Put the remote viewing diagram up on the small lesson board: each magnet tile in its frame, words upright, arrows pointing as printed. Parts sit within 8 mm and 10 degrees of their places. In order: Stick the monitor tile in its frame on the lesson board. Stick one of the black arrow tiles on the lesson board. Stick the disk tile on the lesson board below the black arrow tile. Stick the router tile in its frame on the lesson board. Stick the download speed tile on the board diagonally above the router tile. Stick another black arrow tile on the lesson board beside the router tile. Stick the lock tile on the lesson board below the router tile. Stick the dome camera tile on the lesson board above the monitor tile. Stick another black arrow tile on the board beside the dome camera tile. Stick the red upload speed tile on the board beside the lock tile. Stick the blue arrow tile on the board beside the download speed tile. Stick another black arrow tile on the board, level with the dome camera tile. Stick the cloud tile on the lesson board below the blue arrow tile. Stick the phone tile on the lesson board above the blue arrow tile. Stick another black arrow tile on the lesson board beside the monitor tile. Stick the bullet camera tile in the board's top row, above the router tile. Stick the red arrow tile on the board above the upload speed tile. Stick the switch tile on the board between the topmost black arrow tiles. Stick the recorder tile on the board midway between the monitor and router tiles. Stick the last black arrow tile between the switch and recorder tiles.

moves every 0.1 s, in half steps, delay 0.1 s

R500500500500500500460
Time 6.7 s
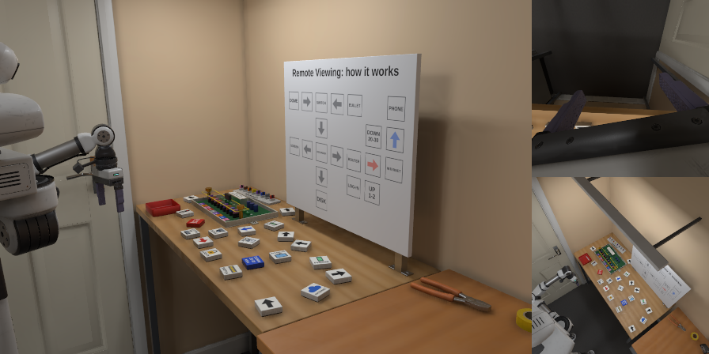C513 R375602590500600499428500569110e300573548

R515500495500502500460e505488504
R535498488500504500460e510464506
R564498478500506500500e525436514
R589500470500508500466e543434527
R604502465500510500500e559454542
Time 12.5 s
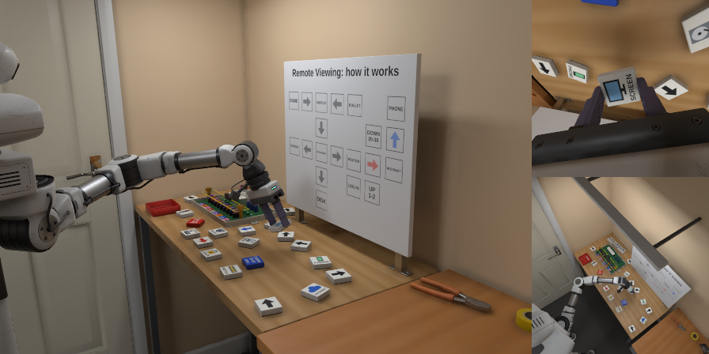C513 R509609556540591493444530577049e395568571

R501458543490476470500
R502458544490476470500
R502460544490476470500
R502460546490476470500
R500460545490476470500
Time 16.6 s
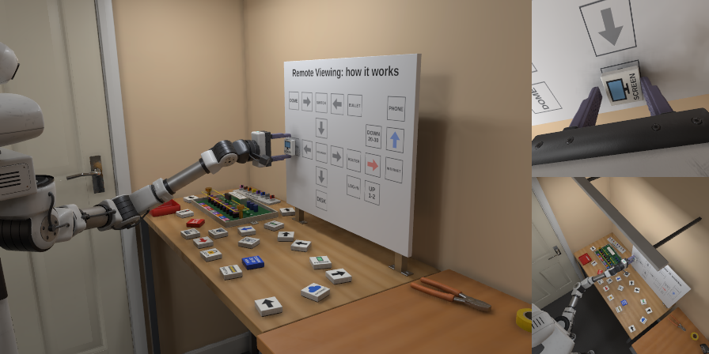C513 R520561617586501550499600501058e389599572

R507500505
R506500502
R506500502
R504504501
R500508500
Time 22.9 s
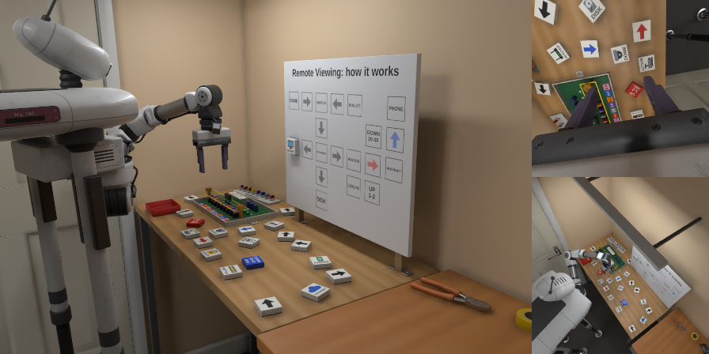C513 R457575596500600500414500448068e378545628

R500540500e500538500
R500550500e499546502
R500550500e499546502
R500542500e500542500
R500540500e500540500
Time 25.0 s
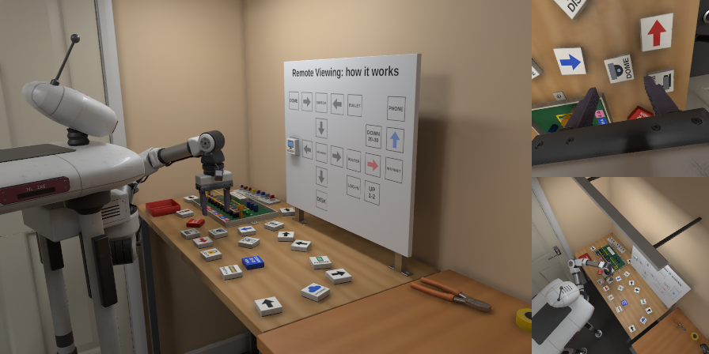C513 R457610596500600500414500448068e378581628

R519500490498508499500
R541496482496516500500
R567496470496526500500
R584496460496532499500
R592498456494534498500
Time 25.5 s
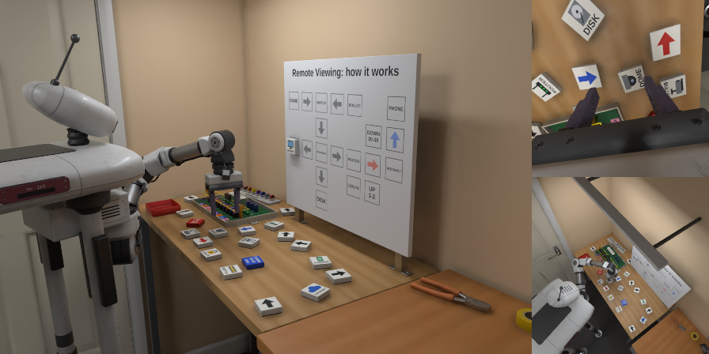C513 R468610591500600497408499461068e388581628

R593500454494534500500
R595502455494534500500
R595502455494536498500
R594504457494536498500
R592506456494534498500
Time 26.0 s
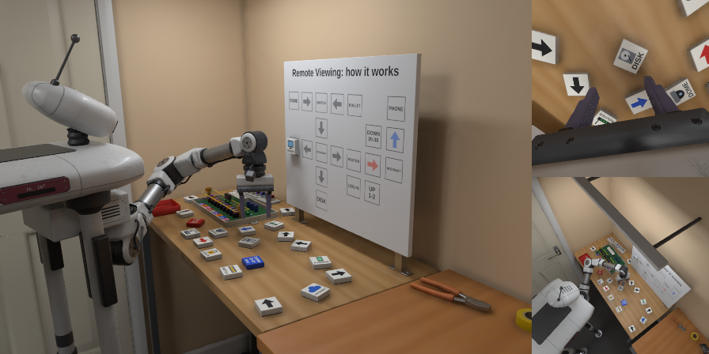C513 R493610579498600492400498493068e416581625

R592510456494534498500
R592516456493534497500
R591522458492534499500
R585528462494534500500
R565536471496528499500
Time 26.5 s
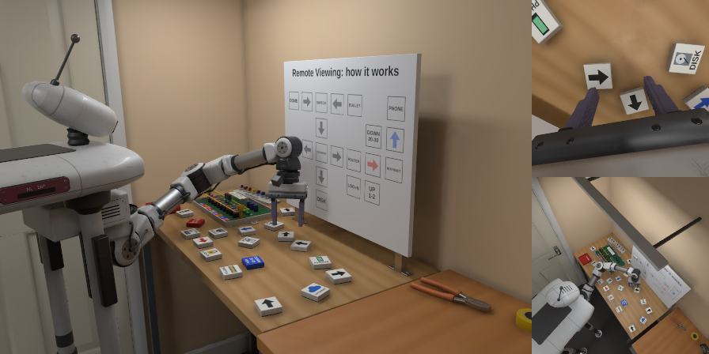C513 R514613569496599487402499521068e441585615

R541538482497522497500
R518524492
R505510498498504499500
hold
hold
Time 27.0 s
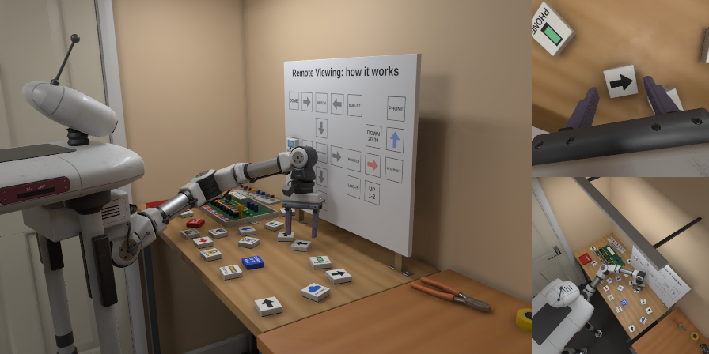C513 R524620564494599485407500537068e450590610

R501520503501502498500
R501540503
R501544503
R500534500500500500473
R501518498
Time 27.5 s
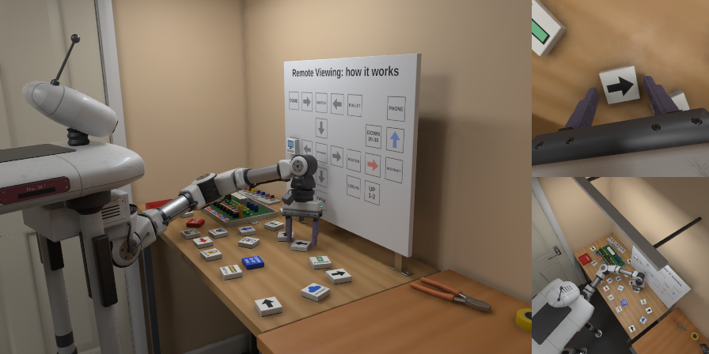C513 R524626564495599486407500538068e450593611

R500508500
hold
hold
hold
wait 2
R500486500501496492500
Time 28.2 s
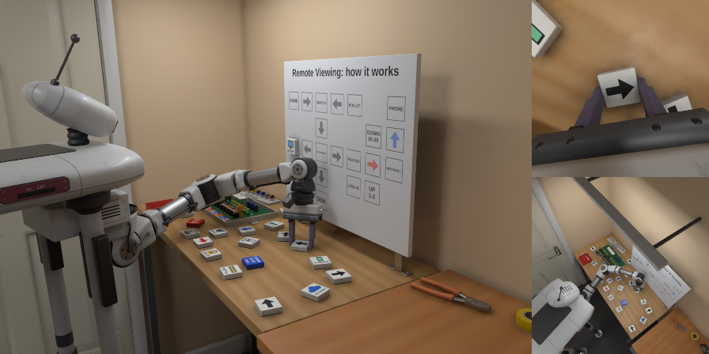C513 R524629564495599486407501538049e450594612

R500468500503492482500
R500450504502488473500
R503442510502486467500
R505448510503484465500
R505460508503484465500
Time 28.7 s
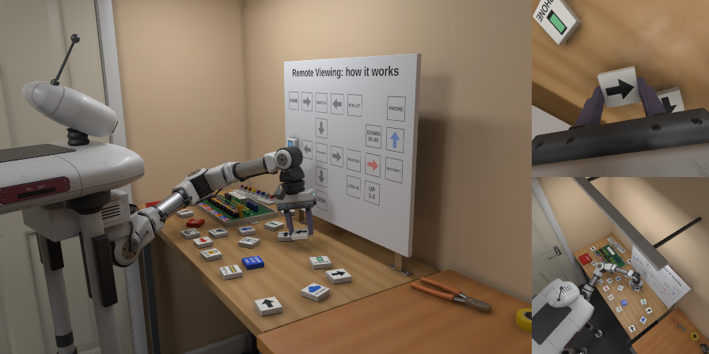C513 R525620565514598488406517530049e443590616

R507466509501486464500
R508466512501486464500
R506466511503484465500
R505468510503484465500
R505466510503484465500
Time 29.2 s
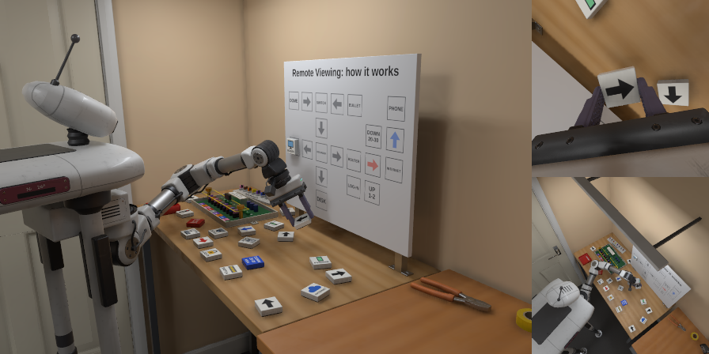C513 R527609568549587495415549517049e431588622

R504466512501484464500
R504466512504486463500
R503464514504486463500
R505464515503484465500
R505464515503484465500
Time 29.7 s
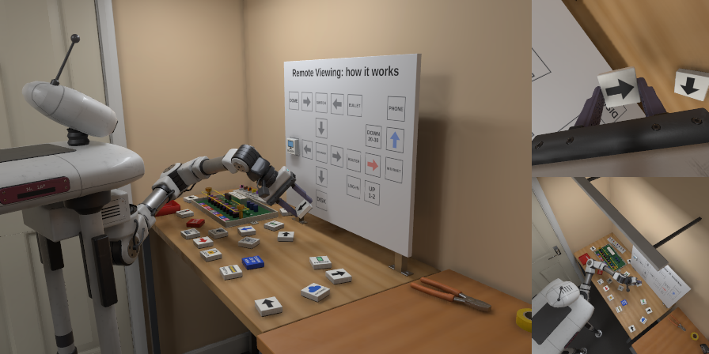C513 R528600571575566505434575508049e421587626

R505464515503484465500
R505464515501484464500
R505464515501484464500
R506464517504486463500
R508464518504486463500
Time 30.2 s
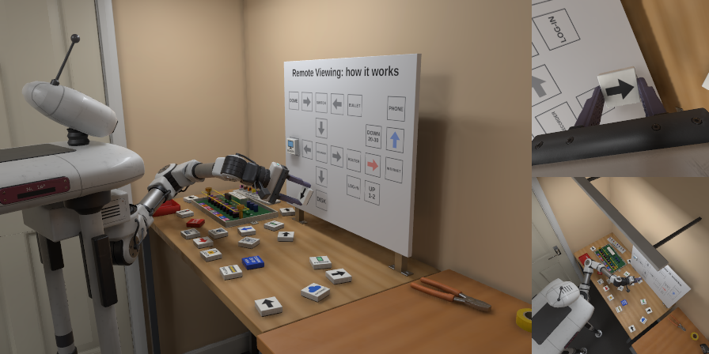C513 R529590575590539519461592501049e416588628

R510466519503484465500
R514468520503484465500
R515472521503484465500
R514480518503486469500
R512488513503490475500
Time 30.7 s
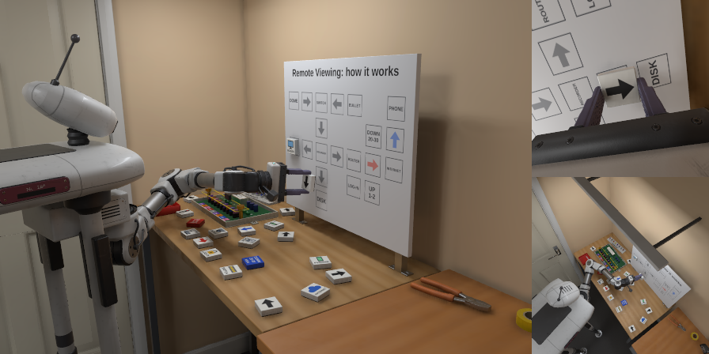C513 R532582580594508532492600500049e418592629

R508496507501494485500
hold
R500500500
hold
R504498501499500502510
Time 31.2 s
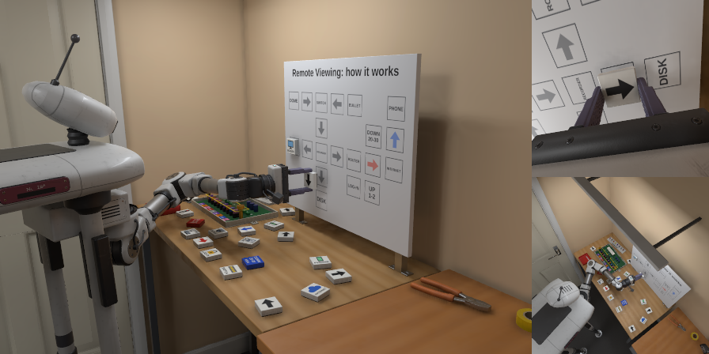C513 R534581582593499536500600501049e421595629

R518492514499500502509
R533486526499500504500
R533490526
R522496515
R512500507
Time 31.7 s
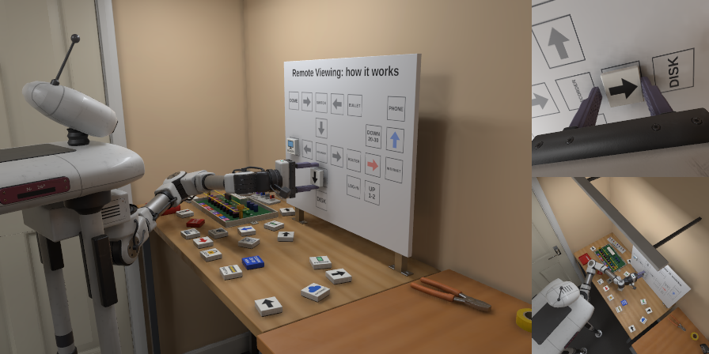C513 R540579586593502536498600500058e422595628

R507500505
R505500504
hold
R504504501
R502506501
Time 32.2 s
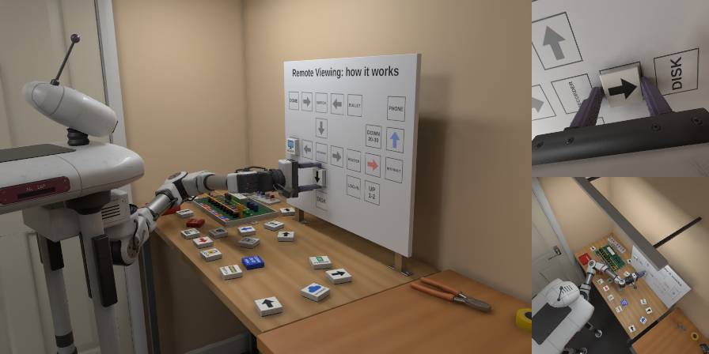C513 R541579587593502536498600500058e423595628

R500506500
hold
hold
hold
R486500492501504509510
R472502485504508519500
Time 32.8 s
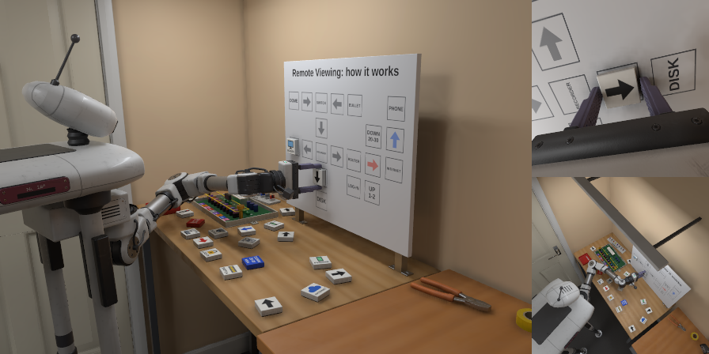C513 R541580587593501536498600500058e423596628

R455508476504510527500
R448520474505512532500
R448524478506512534500
R453526484505512536500
R454528485505512536500
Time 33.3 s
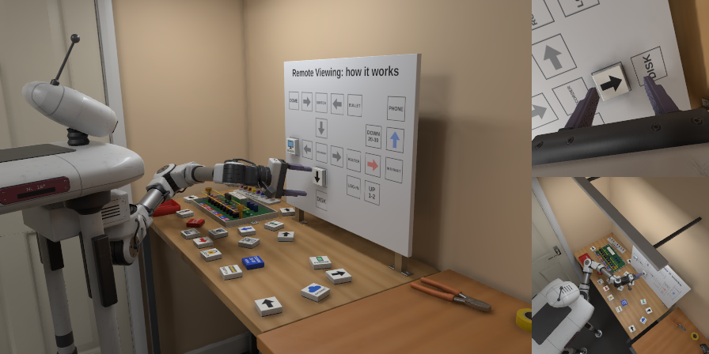C513 R531583582594520529478597505068e413587629

R456530487505512536500
R456530487503512536500
R455528489503512536500
R455530489506514534500
R455530489506514534500e499508504
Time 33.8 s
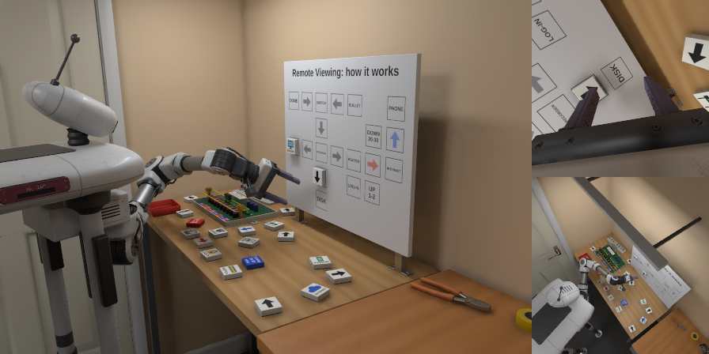C513 R518591578584551519447583514068e405581628

R455532489505512536500e514520508
R454532491503512536500e514514503
R454530491505512536500e507498498
R453530493505512536500e504490495
R456532492505512536500
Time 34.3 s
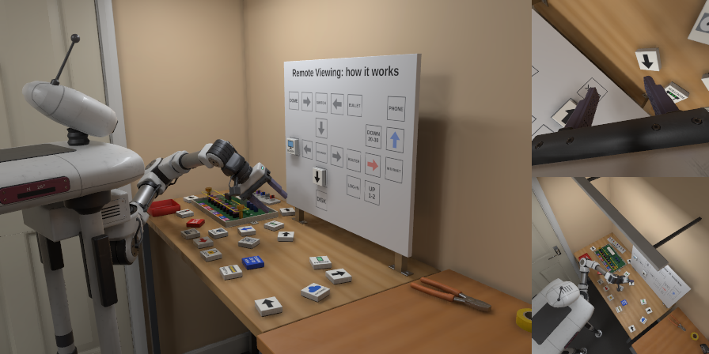C513 R506599576566574513426562526068e406582628

R455534494506512534500
R455534494506512534500
R457534494503512536500
R459536495503512536500
R459538495505512536500
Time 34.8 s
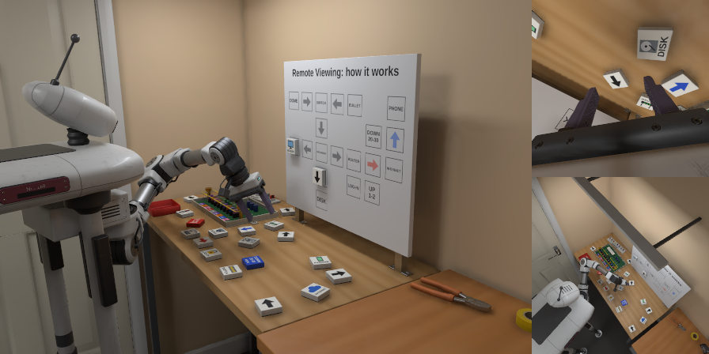C513 R495607574544589512415537536068e407580627

R461540496506512534500
R467540496506512534500
R477536498506512530500
R487528499504508523500
R494514500501504513500
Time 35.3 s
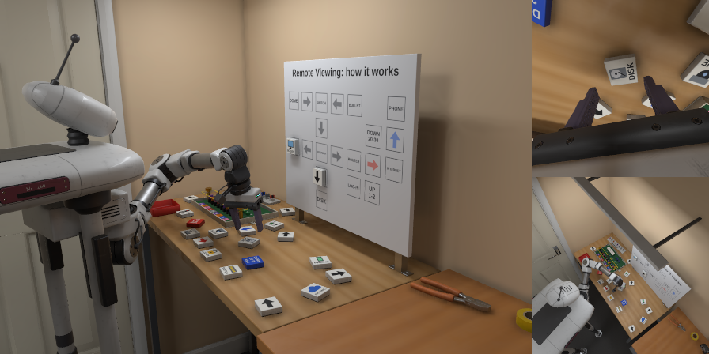C513 R485618573513598513413505548068e412579625

R497504501
hold
hold
R503522499
R505540498499502497500
